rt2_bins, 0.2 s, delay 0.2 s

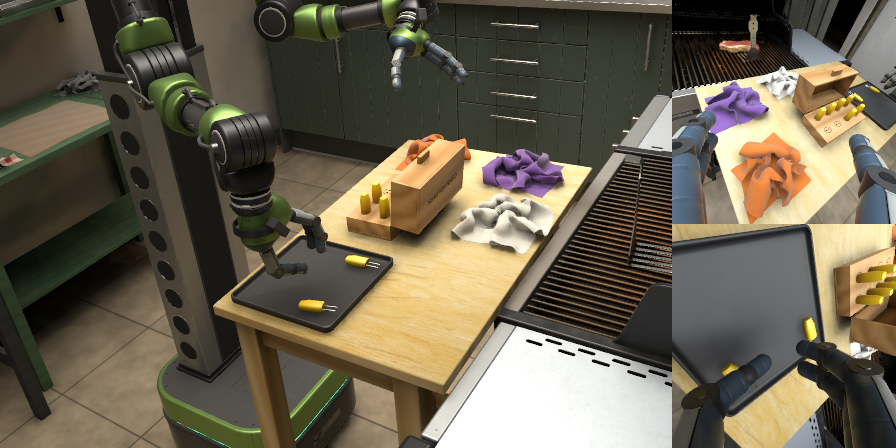R 591 -387 77, 17 55 -82, 17 80 57, 24, tips 0 -21 145, 12 20 146, -12 20 146. L 547 141 177, 67 -55 -50, -58 -81 12, 126, tips 0 75 145, 12 -74 147, -12 -74 147. Base. Camera 1203 -1117 687, -52 69 -51, 83 54 -11

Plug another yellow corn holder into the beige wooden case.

0 133 120 123 104 131 146 206 128 128 128 128 128 128 128 128 128 128 128 128 128 128 128 0 128 128 128 128 128 128 128 128 128 128 128 128
